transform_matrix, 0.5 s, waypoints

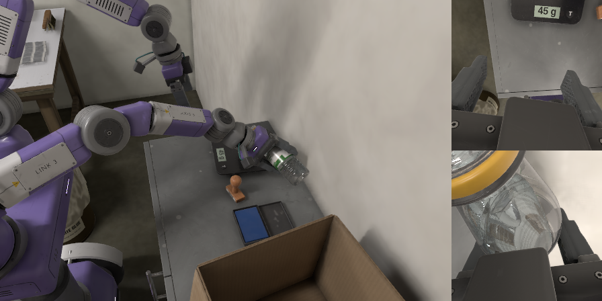R 750 51 91, 82 -19 -54, 56 8 83, 65. L 501 234 213, 25 -4 -97, -16 -99 0, 94. Camera 440 -600 778, 15 72 -68, 98 -20 1
right matrix: 0.114 0.559 0.821 0.750 0.979 0.078 -0.189 0.051 -0.169 0.826 -0.538 0.091; gripper: 0.065
left matrix: 0.954 -0.162 0.251 0.501 -0.158 -0.987 -0.037 0.234 0.253 -0.004 -0.967 0.213; gripper: 0.094

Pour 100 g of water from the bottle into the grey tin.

right matrix: 0.127 0.510 0.851 0.750 0.956 0.166 -0.242 0.049 -0.265 0.844 -0.467 0.104; gripper: 0.064
left matrix: 0.954 -0.162 0.251 0.501 -0.158 -0.987 -0.038 0.235 0.254 -0.004 -0.967 0.213
